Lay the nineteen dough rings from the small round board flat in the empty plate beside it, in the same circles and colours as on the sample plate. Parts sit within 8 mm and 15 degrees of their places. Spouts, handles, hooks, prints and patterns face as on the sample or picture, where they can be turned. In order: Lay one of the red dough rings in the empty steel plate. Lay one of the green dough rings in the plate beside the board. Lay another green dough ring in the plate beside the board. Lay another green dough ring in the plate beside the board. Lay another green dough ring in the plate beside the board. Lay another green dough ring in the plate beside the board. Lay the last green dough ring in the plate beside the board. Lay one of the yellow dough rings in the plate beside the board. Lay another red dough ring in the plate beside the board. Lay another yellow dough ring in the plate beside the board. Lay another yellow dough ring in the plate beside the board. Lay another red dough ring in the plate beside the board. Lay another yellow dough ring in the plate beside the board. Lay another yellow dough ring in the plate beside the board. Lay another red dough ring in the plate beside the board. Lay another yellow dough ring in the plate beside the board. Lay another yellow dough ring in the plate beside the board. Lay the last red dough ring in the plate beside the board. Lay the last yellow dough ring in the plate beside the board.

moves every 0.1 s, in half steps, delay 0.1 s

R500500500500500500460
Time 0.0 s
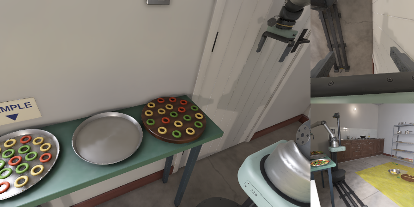C538 R642574445500600500457500590110e619491361

R486500492500508500460
R465502478500518500460
R440504462500528500473
R420506450500534500500
R411506445500536500500
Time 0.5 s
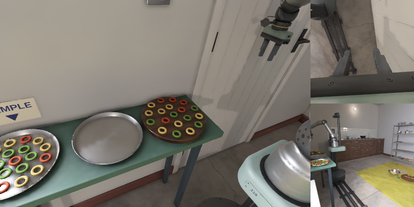C538 R630575438500600500475500597043e613486354

R408506444500538500500
R408506444500538500500
R410504443500536500500
R410506443500536500500
R408506444498538502500
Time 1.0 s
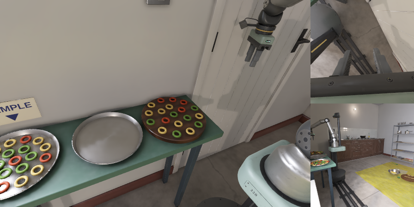C538 R605576422501600501511499599043e604481339

R408506444498538502500
R410506443498536500500
R408506444500536500500
R410506443500538500500
R410506443498538502500
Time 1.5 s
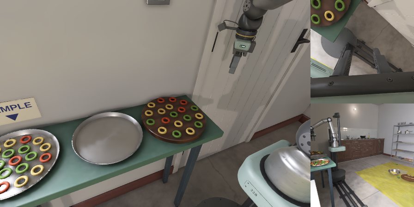C538 R582578408500600500542499591043e601479330

R411506445498536502500
R408506444500536500500
R408506444500538500500
R408506444500538502500
R410506443498536502500
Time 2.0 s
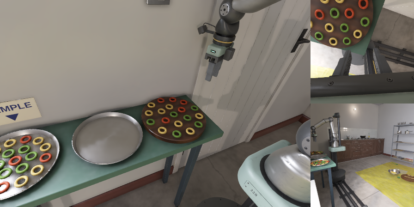C538 R556579392500600500571499570043e599478324

R410506443498536500500
R409506446500538500500
R418506450500532500500
R433504457500522502500e484504515
R458504473498512502500
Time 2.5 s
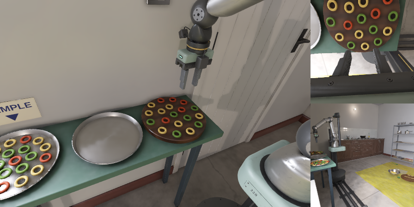C538 R533581378501600500589499545043e593479326

hold
R498500498500502500500
hold
hold
R498504502
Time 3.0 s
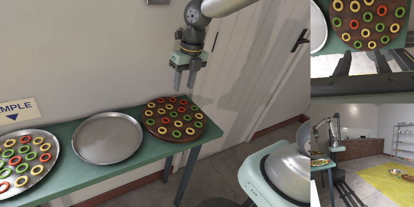C538 R529581375500600500591500541043e592479328

R491522506
R482544511
R474566515
R470582516
R474590513
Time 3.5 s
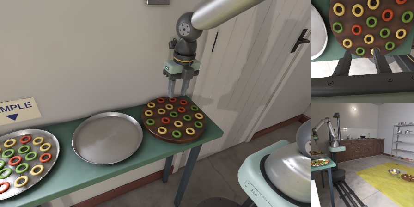C538 R525593378500600500591500541043e587481335

R480588512
R485586509
R489582506e462532548
R494562501
R498542500
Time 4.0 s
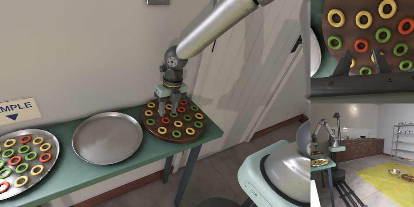C538 R520616380501600500591500541043e574490350

R498520500
R500506502
hold
hold
R500516500
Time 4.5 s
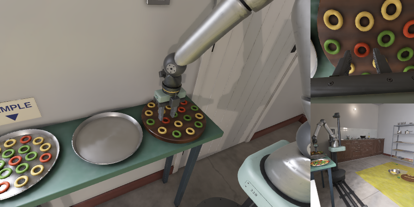C538 R520620380500600500591500541043e571492353

R500532498
R500526498
hold
hold
hold
R500500500500500500488
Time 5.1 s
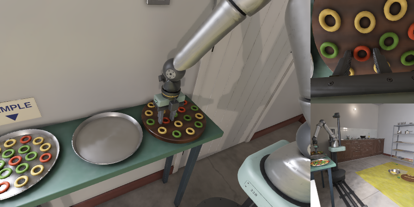C538 R520625380500600500591500541043e569494355

hold
hold
hold
R498490500
R496474499
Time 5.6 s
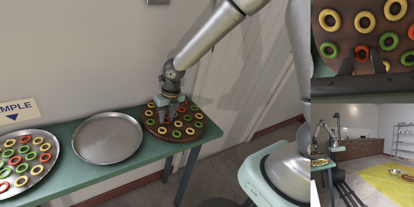C538 R520625380500600500591500541031e569494355

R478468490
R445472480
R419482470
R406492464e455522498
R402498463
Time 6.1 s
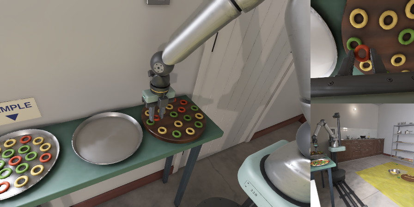C538 R507618375500600500591500541031e566494351

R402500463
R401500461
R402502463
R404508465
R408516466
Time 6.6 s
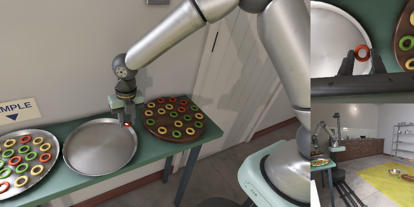C538 R476619364501600500591499541031e547505349

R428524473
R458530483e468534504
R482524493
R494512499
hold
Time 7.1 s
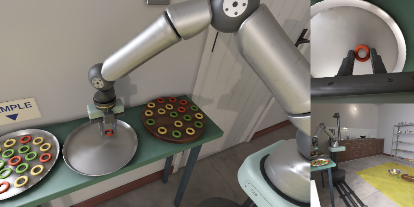C538 R466624360501600500591499541031e538513348

hold
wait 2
R497498492
R492496481
R486498468
R483500460
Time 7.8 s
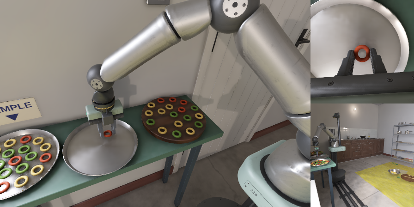C538 R465624358500600500591500541031e538513347

R485502464
R491502475
R496502489
R497502496
hold
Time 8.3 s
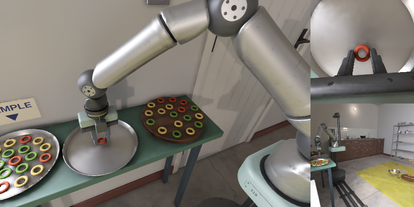C538 R462625350500600500591499541031e535514344

hold
R500516500
R500530498
R500522498
hold
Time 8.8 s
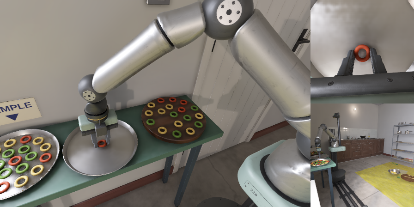C538 R461629350500600500591500541031e534516344

R500500502
hold
R500500500
hold
R500500500500500500511
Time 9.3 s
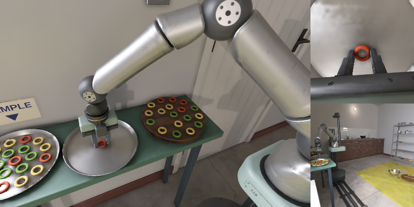C538 R461629350500600500591500541031e534516344

R500500500
hold
hold
R500492500
R500476500
R512464508
